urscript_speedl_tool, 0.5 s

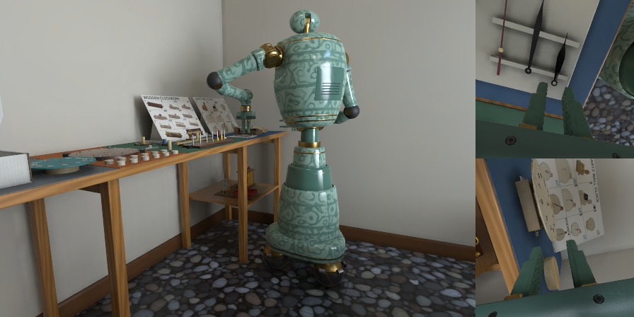R 303 108 2090, -95 6 29, -5 -100 3, 30. L 50 138 1845, 0 100 0, 90 0 -43, 20. Base. Camera 983, 0 17 99, 100 2 0

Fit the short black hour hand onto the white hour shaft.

speedl(in_tool([0.000, 0.000, 0.000, 0.00, 0.00, 0.00]), a=5) # right
rq_move(184) # right
speedl(in_tool([0.000, -0.002, 0.029, 0.00, 0.00, 0.00]), a=5) # left
rq_move(209) # left
set_base([0.000, 0.000, 0.000])
